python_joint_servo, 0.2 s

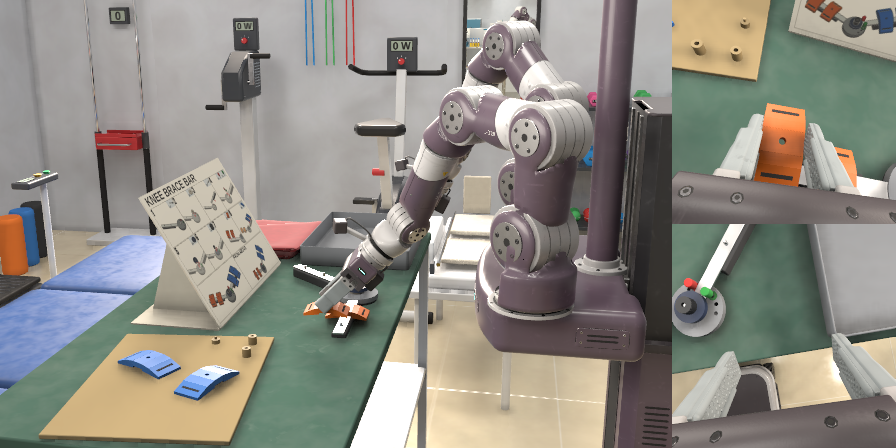R joints 45 -19 54 116 59 20 80, 319 -354 113, 43 -1 -91, 0 -100 0, 94. L joints -45 -8 82 75 87 -32 134, 436 -22 70, 70 5 -71, 8 -100 1, 43. Torso joints 671. Base. Camera 89 1379 614, 22 -94 -26, -98 -22 -2
right.servo_j([0.783, -0.324, 0.934, 2.020, 1.035, 0.351, 1.404])
right.gripper.move(0.094)
left.servo_j([-0.788, -0.135, 1.425, 1.305, 1.518, -0.560, 2.335])
left.gripper.move(0.043)
torso.move(0.671)
base.move(0.000, 0.000, 0.000)

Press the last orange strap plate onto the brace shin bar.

right.servo_j([0.784, -0.326, 0.931, 2.024, 1.033, 0.352, 1.406])
left.servo_j([-0.841, -0.143, 1.451, 1.327, 1.488, -0.575, 2.404])
left.gripper.move(0.035)
